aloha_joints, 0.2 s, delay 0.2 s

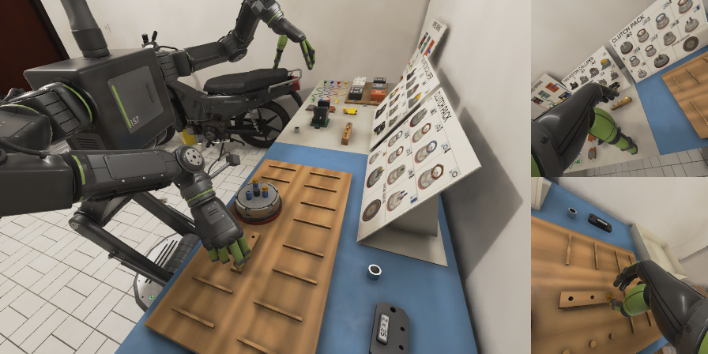R joints 105 52 -127 125 -138 84 -58, 457 -285 63, 9 -7 -99, 77 -63 11, 23, tips 15 28 125, 23 66 125, 6 65 125, -10 40 66, -21 39 60. L joints 91 58 -56 105 73 -97 40, 495 292 317, 0 0 -100, -100 0 0, 96, tips 15 12 123, 21 -106 124, 4 -106 125, -13 -107 122, -28 -104 102. Torso joints 376. Base. Camera 624 -566 505, -23 77 -60, 97 24 -7
[1.591, 1.021, -0.976, 1.840, 1.281, -1.692, 0.706, 1.00, 0.015, 0.012, 0.123, 0.021, -0.106, 0.124, 0.004, -0.106, 0.125, -0.013, -0.107, 0.122, -0.028, -0.104, 0.102, 1.824, 0.912, -2.209, 2.174, -2.403, 1.469, -1.015, 0.24, 0.015, 0.028, 0.125, 0.023, 0.066, 0.125, 0.006, 0.065, 0.125, -0.010, 0.040, 0.066, -0.021, 0.039, 0.060, 0.376, 0.000, 0.000, 0.000]

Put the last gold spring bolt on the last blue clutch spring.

[1.591, 1.021, -0.976, 1.840, 1.280, -1.692, 0.706, 1.00, 0.015, 0.012, 0.123, 0.021, -0.106, 0.124, 0.004, -0.106, 0.125, -0.013, -0.107, 0.122, -0.028, -0.104, 0.102, 1.800, 0.903, -2.214, 2.167, -2.424, 1.466, -0.996, 0.24, 0.015, 0.028, 0.125, 0.023, 0.066, 0.125, 0.006, 0.065, 0.126, -0.010, 0.040, 0.066, -0.021, 0.039, 0.059, 0.376, 0.000, 0.000, 0.000]
